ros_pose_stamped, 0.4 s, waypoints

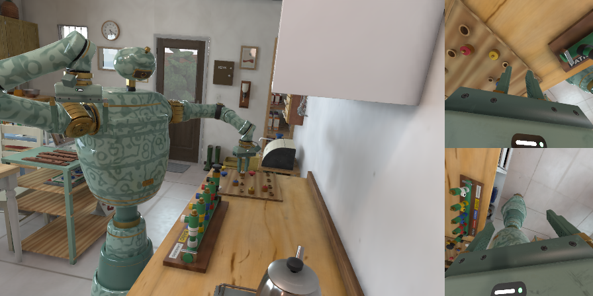R 252 -331 442, 0 0 -100, -50 -87 0, 110. L 358 430 161, -1 0 -100, -48 -88 1, 30. Base. Camera 999 -735 619, -53 80 -26, 82 57 8
right_pose: {position: {x: 0.2516, y: -0.3311, z: 0.4421}, orientation: {x: 0.967, y: -0.256, z: 0.000, w: 0.000}}
right_gripper: {position: 0.1100}
left_pose: {position: {x: 0.3582, y: 0.4301, z: 0.1607}, orientation: {x: 0.969, y: -0.248, z: -0.003, w: 0.002}}
left_gripper: {position: 0.0302}
base: {forward: 0.0000, left: 0.0000, turn_left: 0.000}

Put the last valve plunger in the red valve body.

left_pose: {position: {x: 0.2971, y: 0.5583, z: 0.1335}, orientation: {x: 0.969, y: -0.248, z: -0.004, w: 0.000}}
base: {forward: -0.0001, left: 0.0001, turn_left: 0.000}
